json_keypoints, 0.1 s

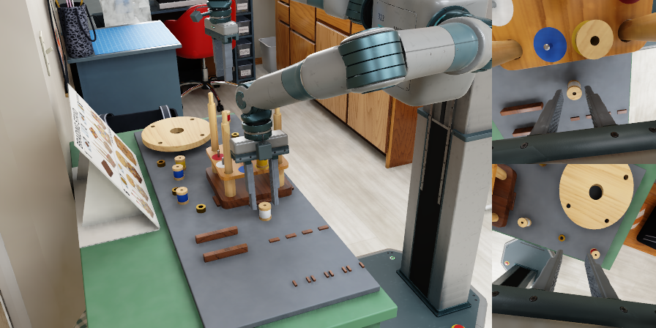R 517 -313 214, 0 0 -100, 21 -98 0, 45. L 573 190 61, 0 14 -99, -100 2 0, 44. Base. Camera 917 1204 749, -25 -84 -48, -95 31 -5
{"right": {"points": [516.1, -312.8, 333.6, 509.7, -281.3, 213.6, 523.5, -344.6, 213.7]}, "left": {"points": [573.0, 172.9, 179.8, 541.1, 190.4, 61.0, 605.1, 189.3, 60.9]}, "base": [0.0, 0.0, 0.000]}

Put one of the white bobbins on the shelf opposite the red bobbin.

{"right": {"points": [516.2, -312.6, 333.6, 509.9, -281.1, 213.6, 523.7, -344.4, 213.7]}, "left": {"points": [573.1, 173.3, 165.9, 541.4, 190.7, 47.0, 605.4, 189.6, 47.1]}, "base": [0.0, 0.1, 0.000]}
